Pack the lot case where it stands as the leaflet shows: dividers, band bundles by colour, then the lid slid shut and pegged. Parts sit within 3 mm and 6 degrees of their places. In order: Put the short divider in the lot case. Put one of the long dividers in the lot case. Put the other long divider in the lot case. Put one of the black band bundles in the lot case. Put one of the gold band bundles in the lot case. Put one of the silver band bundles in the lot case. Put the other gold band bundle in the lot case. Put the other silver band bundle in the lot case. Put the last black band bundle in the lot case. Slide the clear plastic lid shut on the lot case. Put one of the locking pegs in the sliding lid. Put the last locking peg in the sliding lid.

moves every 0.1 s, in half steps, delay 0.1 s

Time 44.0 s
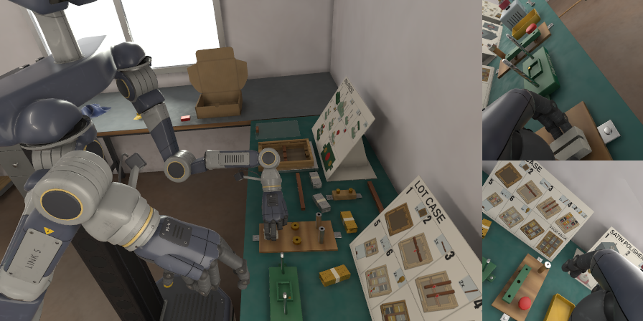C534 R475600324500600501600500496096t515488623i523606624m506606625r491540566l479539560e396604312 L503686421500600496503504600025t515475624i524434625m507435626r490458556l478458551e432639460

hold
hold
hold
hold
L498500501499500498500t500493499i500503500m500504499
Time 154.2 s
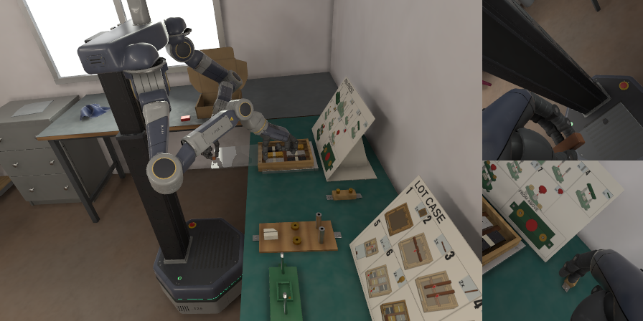C534 R516648478504600501597495522083t515498625i524596626m506596625r490540566l479539559e435615416 L449681537519598496598481495009t515466625i525442625m506441625r490457556l478459551e471625609

L583500503
L597498498501498497500
L606498497
L610498497
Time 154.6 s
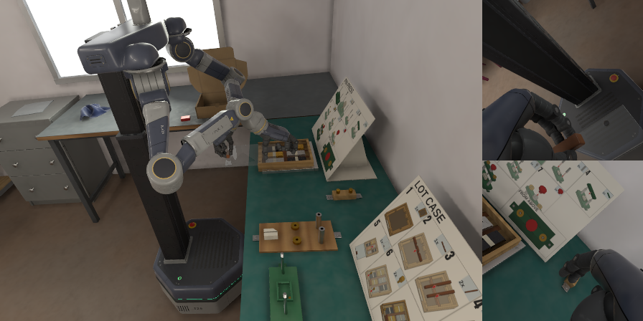C534 R516648478504600501597496522083t515498625i524596626m506596625r490540566l479539559e435615416 L468681537519598497598481496009t515466624i525442625m506441625r490457556l478459551e476621608

L608498498
L595498499
L580500500
L558500503
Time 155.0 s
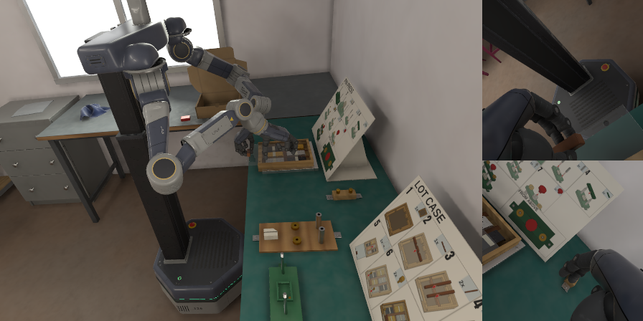C534 R516648478504600501597496522083t515498625i524596626m506596625r490540566l479539559e435615416 L490681536519598497598481496009t515466624i525442625m506441625r490457556l478459551e482616603

L538500502
L522498504e512486493
L514498504
hold
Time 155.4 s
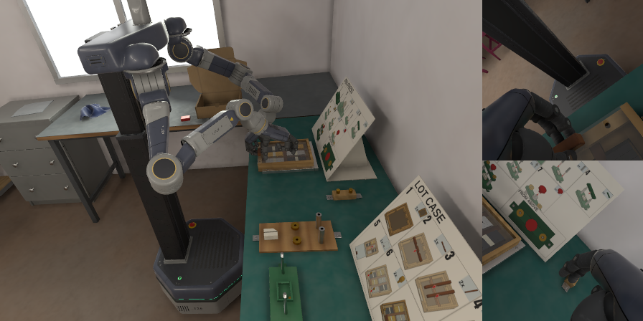C534 R516648478504600501597496522083t515498625i524596626m506596625r490540566l479539559e435615416 L498681536519598497598481497009t515466624i525442625m506441625r490457556l478459551e484614600

L503500505
hold
hold
L499498503499500498500
hold
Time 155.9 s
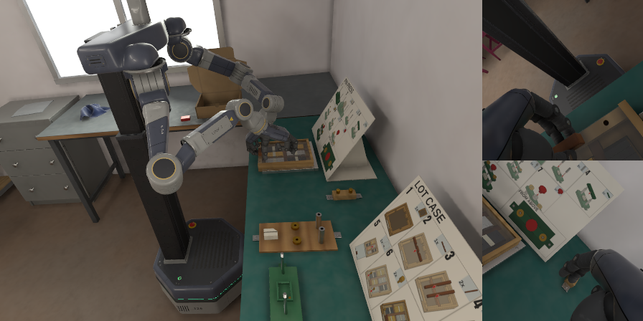C534 R516648478504600501597495522083t515498625i524596626m506596625r490540566l479539559e435615416 L498681535519598497598481496009t515466624i525442625m506440625r490457556l478459551e484614600

hold
hold
L498498501
hold
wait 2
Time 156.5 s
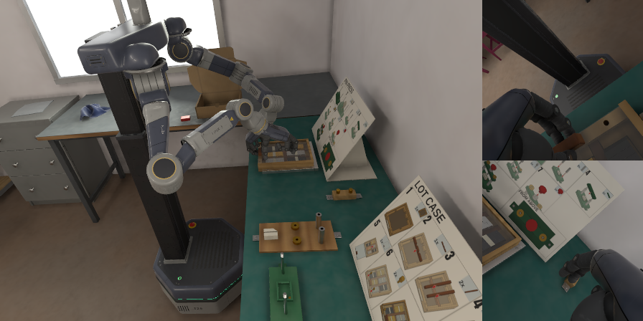C534 R516648478504600501597496522083t515498625i524596626m506596625r490540566l479539559e435615416 L498681535519598496598481497009t515466624i525442625m506441625r490457556l478459551e484614600

R525506496500504500500t500504500i500496500m500495500 L500500504499500498500t502480493i498509497m500511495
R554514487500506500500t500511500i500489500m500488500 L503502505t501494498i499503499m500503499
R579520482500508500500t500511500i500489500m500488500 L503500505501500497500t500501500i500499500m500499500
R595522478500512500500t500510500i500490500m500488500e563490516 L501494506503500496500t500502500i500498500m500498500
